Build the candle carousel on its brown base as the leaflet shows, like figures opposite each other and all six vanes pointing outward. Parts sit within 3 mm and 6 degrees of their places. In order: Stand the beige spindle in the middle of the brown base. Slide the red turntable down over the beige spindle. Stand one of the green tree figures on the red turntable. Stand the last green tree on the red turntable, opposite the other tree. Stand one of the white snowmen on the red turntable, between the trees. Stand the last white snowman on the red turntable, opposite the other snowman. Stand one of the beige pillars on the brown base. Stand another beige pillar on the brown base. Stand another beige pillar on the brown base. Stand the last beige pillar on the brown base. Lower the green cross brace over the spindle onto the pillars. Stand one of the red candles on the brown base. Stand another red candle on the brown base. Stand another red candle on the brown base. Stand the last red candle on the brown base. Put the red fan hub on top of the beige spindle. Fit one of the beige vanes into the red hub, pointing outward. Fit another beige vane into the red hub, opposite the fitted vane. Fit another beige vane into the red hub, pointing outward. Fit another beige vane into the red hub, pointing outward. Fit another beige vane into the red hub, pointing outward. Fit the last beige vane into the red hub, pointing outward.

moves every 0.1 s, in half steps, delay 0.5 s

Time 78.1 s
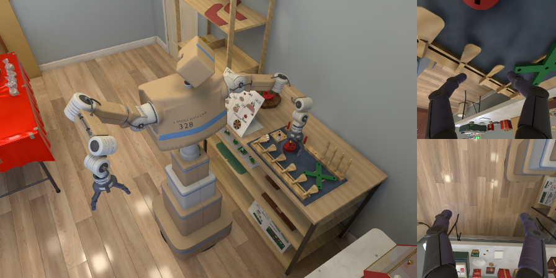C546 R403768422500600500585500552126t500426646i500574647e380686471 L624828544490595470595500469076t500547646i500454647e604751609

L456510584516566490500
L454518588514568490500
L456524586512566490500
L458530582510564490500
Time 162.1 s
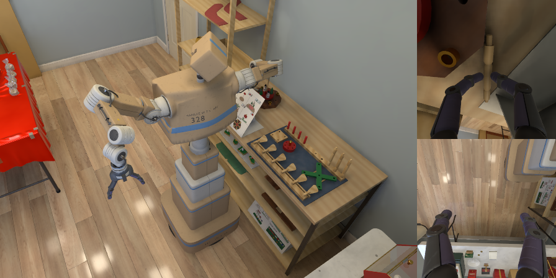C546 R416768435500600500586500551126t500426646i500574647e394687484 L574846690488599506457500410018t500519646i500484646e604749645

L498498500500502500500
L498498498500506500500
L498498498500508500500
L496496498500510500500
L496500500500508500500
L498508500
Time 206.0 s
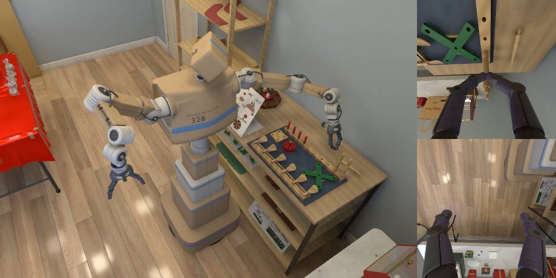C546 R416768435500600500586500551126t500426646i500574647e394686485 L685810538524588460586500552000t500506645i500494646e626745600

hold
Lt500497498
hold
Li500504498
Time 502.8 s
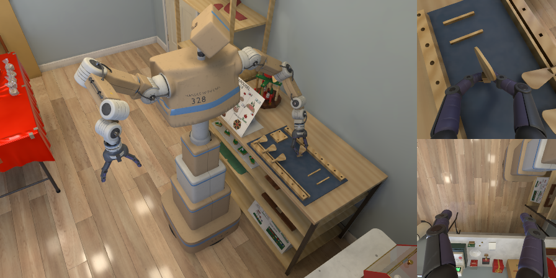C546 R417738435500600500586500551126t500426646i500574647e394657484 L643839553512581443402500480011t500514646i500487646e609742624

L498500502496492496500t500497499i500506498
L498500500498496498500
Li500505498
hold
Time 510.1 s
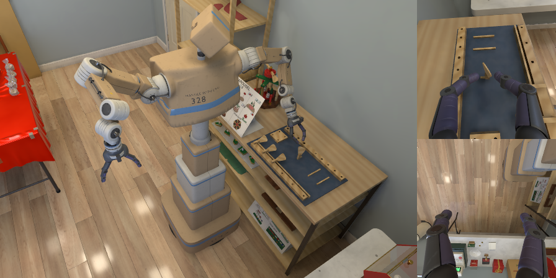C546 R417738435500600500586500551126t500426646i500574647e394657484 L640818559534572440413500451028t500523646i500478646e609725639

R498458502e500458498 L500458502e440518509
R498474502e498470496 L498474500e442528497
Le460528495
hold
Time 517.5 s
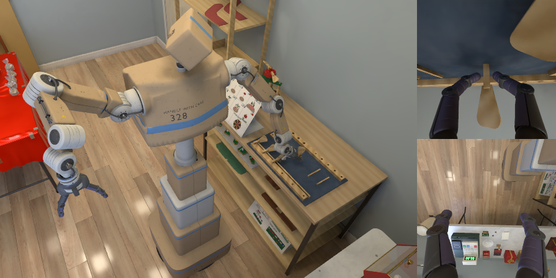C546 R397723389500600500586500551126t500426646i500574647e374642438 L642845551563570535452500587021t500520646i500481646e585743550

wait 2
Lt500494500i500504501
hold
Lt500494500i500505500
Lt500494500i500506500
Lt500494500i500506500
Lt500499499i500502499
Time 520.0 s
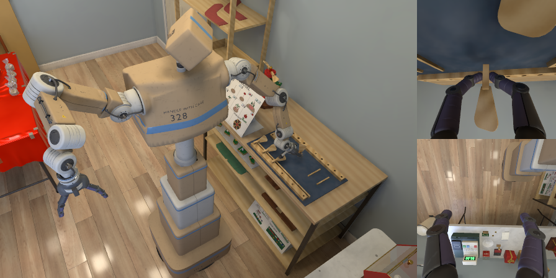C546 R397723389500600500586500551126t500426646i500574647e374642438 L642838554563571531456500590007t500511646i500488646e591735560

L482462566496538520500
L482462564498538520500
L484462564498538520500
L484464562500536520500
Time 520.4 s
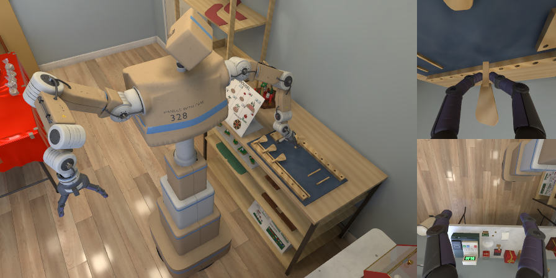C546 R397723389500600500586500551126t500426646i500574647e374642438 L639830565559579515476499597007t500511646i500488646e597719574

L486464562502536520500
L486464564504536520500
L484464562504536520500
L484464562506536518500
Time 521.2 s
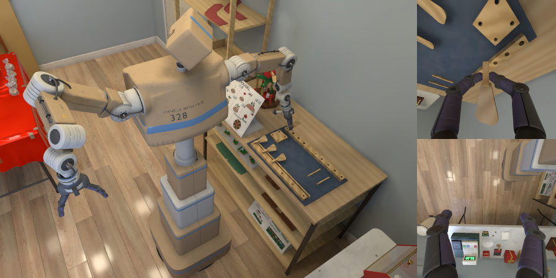C546 R397723389500600500586500551126t500426646i500574647e374642438 L632816590536593491527499596007t500511646i500488646e598697585

L481466560512536516500
L482464562512536516500
L481464560514534514500
L482464562514536512500
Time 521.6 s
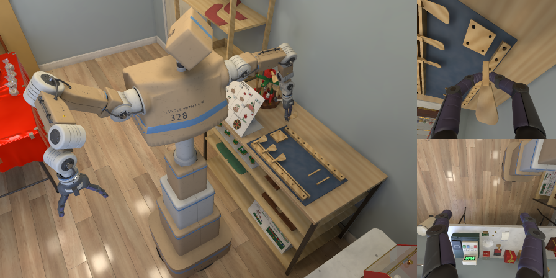C546 R397723389500600500586500551126t500426646i500574647e374642438 L629810602521597489550500586007t500511646i500488646e597693586

L483464560514536512500
L481462560516536512500
L481462560518534510500
L479462561518536510500
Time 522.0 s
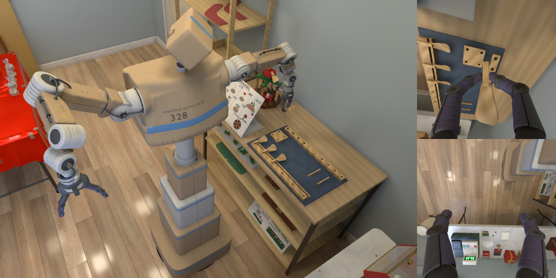C546 R397723389500600500586500551126t500426646i500574647e374642438 L625803614507599493570500571007t500511646i500488646e597693587

L479462559518536508500
L481462558518536508500
L481462558518534506500
L479462561518534504500
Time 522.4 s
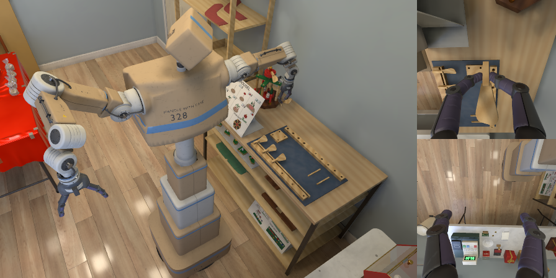C546 R397723389500600500586500551126t500426646i500574647e374642438 L622796627498600503586500551007t500511646i500488646e597691587

L479462559518536504500
L479466559520536502500
L479470559520534502500
L477474561520536500500
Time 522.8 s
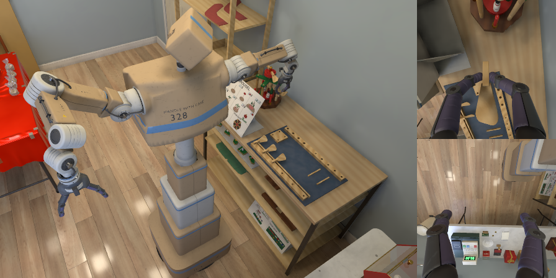C546 R397723389500600500586500551126t500426646i500574647e374642438 L618789639495598516596501527007t500511646i500488646e597688587

L477480561520536498500
L477488561520536496500
L477492561518536496500
L477498561518536496500
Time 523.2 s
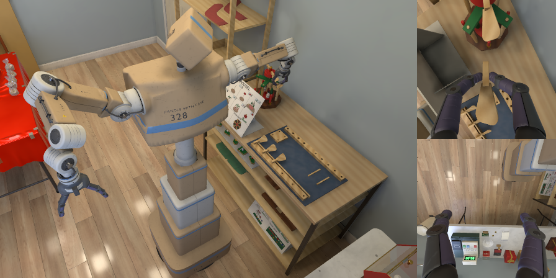C546 R397723389500600500586500551126t500426646i500574647e374642438 L615782651498595530600501503007t500511646i500488646e598685586

L479500561518536494500
L477500561518536492500
L477502561518536490500
L477506561516536488500
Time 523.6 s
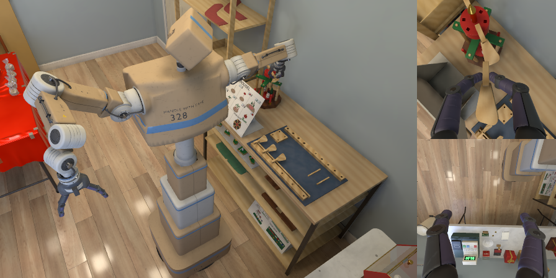C546 R397723389500600500586500551126t500426646i500574647e374642438 L611778664508590542597502478007t500511646i500488646e597687587

L477510559516534488500
L479512555514530490500
L483514544512526490500
L487512528508518492500
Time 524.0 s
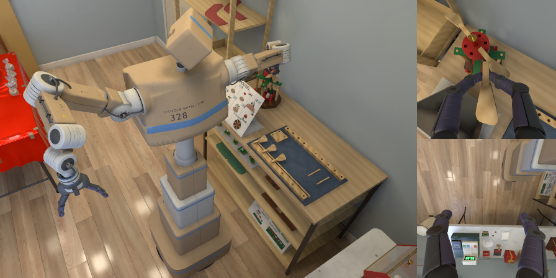C546 R397723389500600500586500551126t500426646i500574647e374642438 L608778676523584549589502454007t500511646i500488646e593696592

L492508516504510494500
L498504506502506496500
L498502504
hold
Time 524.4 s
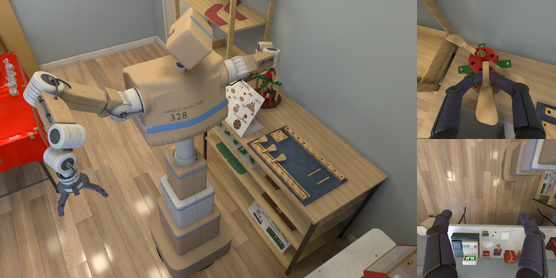C546 R397723389500600500586500551126t500426646i500574647e374642438 L604780688540577550575503434007t500511646i500488646e582707601

hold
hold
hold
hold
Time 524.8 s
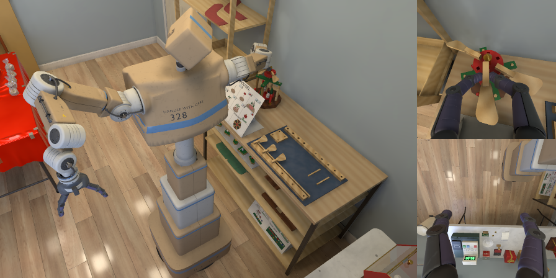C546 R397723389500600500586500551126t500426646i500574647e374642438 L603782693548574548569502428007t500511646i500488646e574711606

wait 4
L500496498
hold
hold
hold
L496500494498502502500
L494502492496502506500
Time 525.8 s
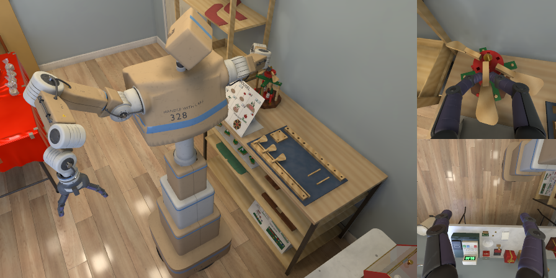C546 R397723389500600500586500551126t500426646i500574647e374642438 L603782693548573548569502427007t500511646i500488646e573711606

L494502492494504508500
L496500494
L496498496498502504500
hold
hold
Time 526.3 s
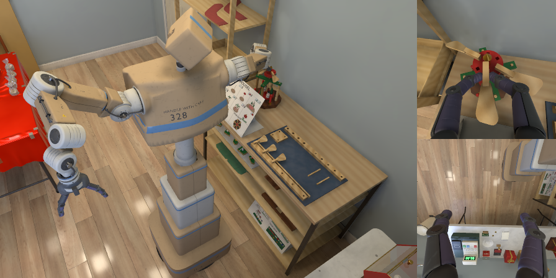C546 R397723389500600500586500551126t500426646i500574647e374642438 L603782692548574547568502427007t500511646i500488646e573711606

hold
hold
hold
hold
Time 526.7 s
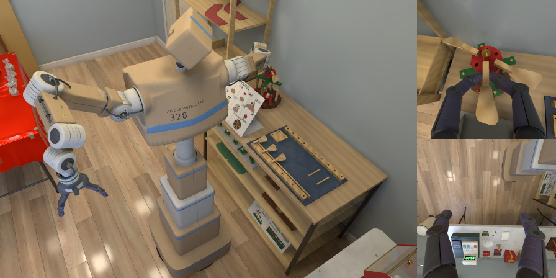C546 R397723389500600500586500551126t500426646i500574647e374642438 L602783691546577545567503426007t500511646i500488646e572711607

hold
L498500500
hold
L498502500
hold
L500502500
L500502498
hold
L498500498
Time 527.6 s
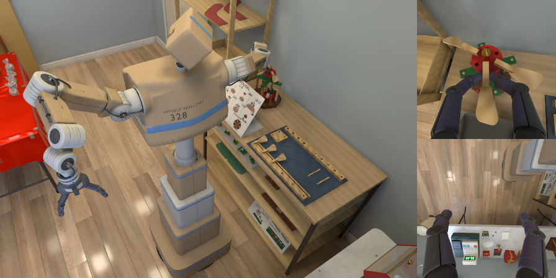C546 R397723389500600500586500551126t500426646i500574647e374642438 L602784691545577544567503426007t500511646i500488646e572711607

L498500500
L498504500
L498504500
L500506500
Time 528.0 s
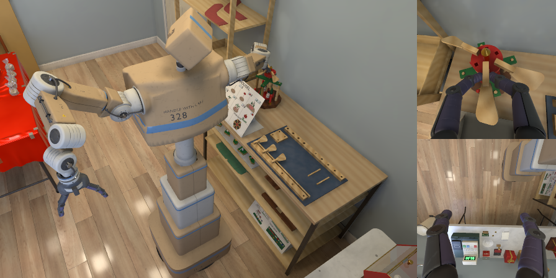C546 R397723389500600500586500551126t500426646i500574647e374642438 L602784691545577544567503426007t500511646i500488646e571711607

L500506500
L498506498
L498506498
L498506498
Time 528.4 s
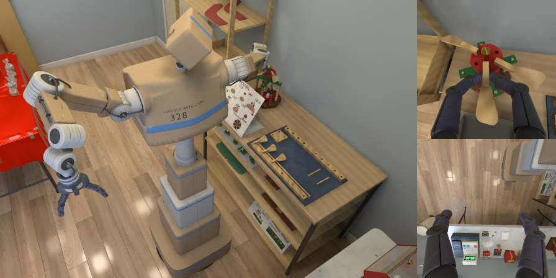C546 R397723389500600500586500551126t500426646i500574647e374642438 L602785691545577544567503426007t500511646i500488646e571712607

L498506500
L500504500
L500502500
hold
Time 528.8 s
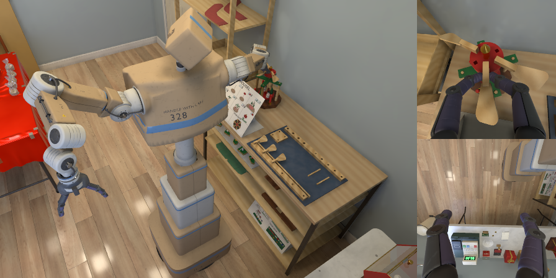C546 R397723389500600500586500551126t500426646i500574647e374642438 L602787691546577544567503426007t500511646i500488646e570712608

hold
hold
Lt500496498i500508497
Lt500499500i500501500
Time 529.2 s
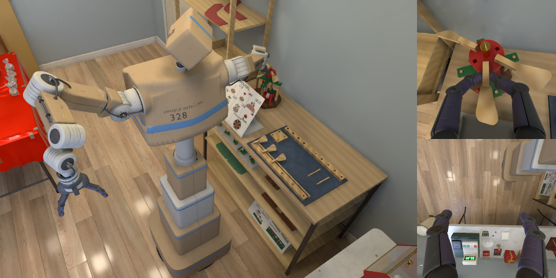C546 R397723389500600500586500551126t500426646i500574647e374642438 L602789691545577544567503426007t500511646i500488646e569713608

Lt500502500i500498500
Lt500504500i500496500
Lt500511500i500490500
Lt500518500i500483500
Lt500514500i500487500
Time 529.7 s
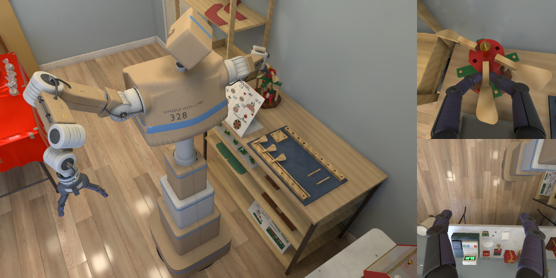C546 R397723389500600500586500551126t500426646i500574647e374642438 L602789691546577545567503426007t500512646i500488646e568714608

hold
hold
hold
L496494498
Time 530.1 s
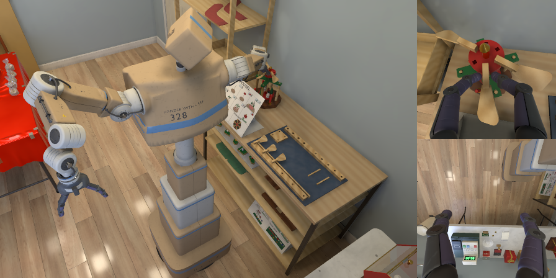C546 R397723389500600500586500551126t500426646i500574647e374642438 L602789691546577544567503426022t500519646i500481647e568714608

L494490496
L492484492
L488476486
L485470474
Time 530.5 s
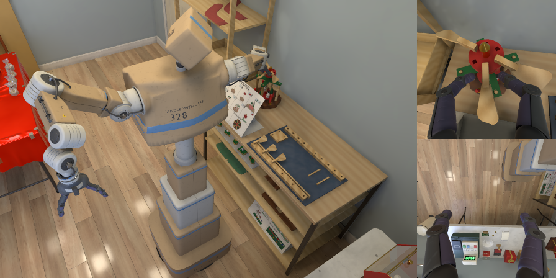C546 R397723389500600500586500551126t500426646i500574647e374642438 L602789691546577544567503426043t500530646i500470647e568714608

L483468462498500502500
L487474442494502504500
L492482420492502506500e553460469
L500494400490504510500e559450461
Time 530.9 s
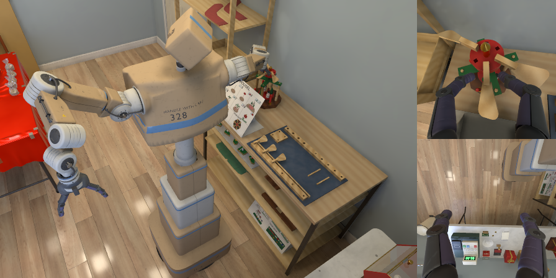C546 R397723389500600500586500551126t500426646i500574647e374642438 L601787690546577545567503426043t500530646i500470647e571713607

L505502380486504512500e561438455
L507506372484504514500
L507504372484506514500
L507502374486506514500
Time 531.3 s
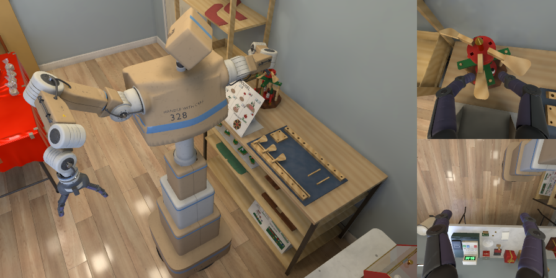C546 R397723389500600500586500551126t500426646i500574647e374642438 L598782681545578543566503425043t500530646i500470647e580708602

L507500372486506514500
L507500370486504516500
L507498372484504516500
L507498372484506516500
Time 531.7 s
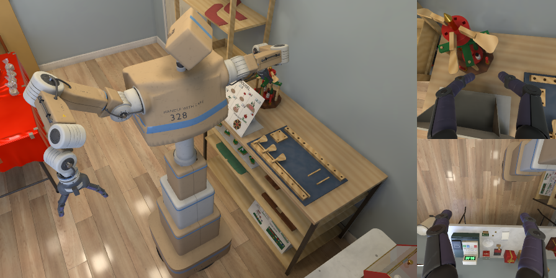C546 R397723389500600500586500551126t500426646i500574647e374642438 L598782658539584536565503424043t500530646i500470647e592696593

L505500374486506514500
L505508378488504514500
L505518380488504514500
L505536390488504514500
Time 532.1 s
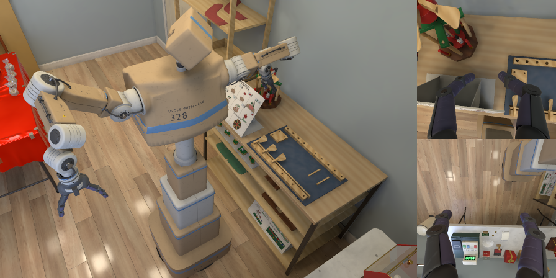C546 R397723389500600500586500551126t500426646i500574647e374642438 L600783632532590528562502421043t500530646i500470647e599682583

L505554396490504514500
L506568404490504512500
L506576408492504510500
L506580410492504510500
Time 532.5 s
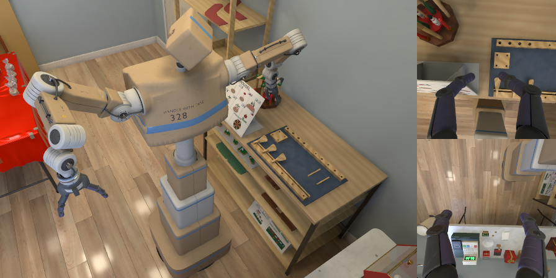C546 R397723389500600500586500551126t500426646i500574647e374642438 L601784605524595519559501419043t500530646i500470647e601669573

L504582406492504510500
L504580408492502510500
L504580406492504510500
L506576408492504510500
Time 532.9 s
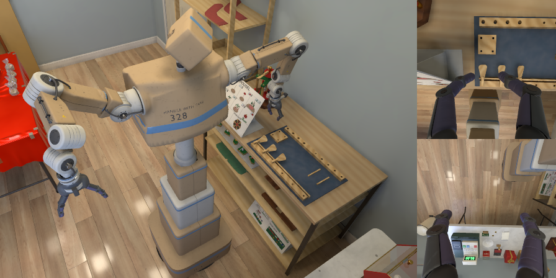C546 R397723389500600500586500551126t500426646i500574647e374642438 L602796584516598512556501417043t500530646i500470647e602671572

L506570410492504510500
L502560420494502508500
L500548432496502506500
L499534452496502504500
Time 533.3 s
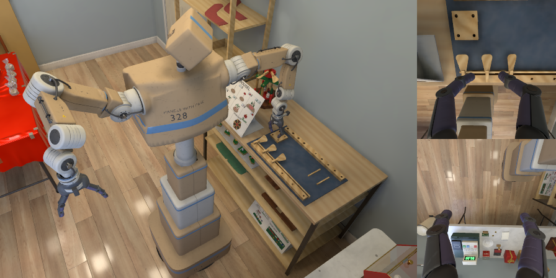C546 R397723389500600500586500551126t500426646i500574647e374642438 L604814565509599506554500416043t500530646i500470647e601688579

L499518474498502502500
L498508490
L500502498
hold
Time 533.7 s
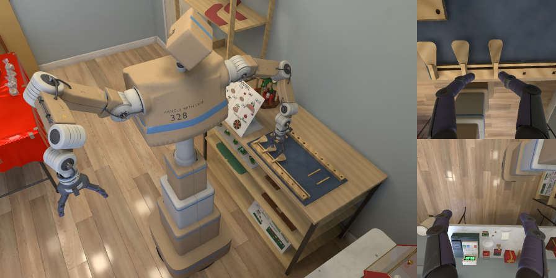C546 R397723389500600500586500551126t500426646i500574647e374642438 L604828547502600501552500415043t500530646i500470647e595714582

L500498500
hold
hold
L498498502
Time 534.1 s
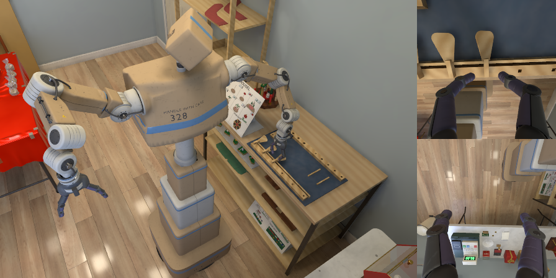C546 R397723389500600500586500551126t500426646i500574647e374642438 L605832541500600500552500414043t500530646i500470647e593722578

hold
hold
hold
hold
hold
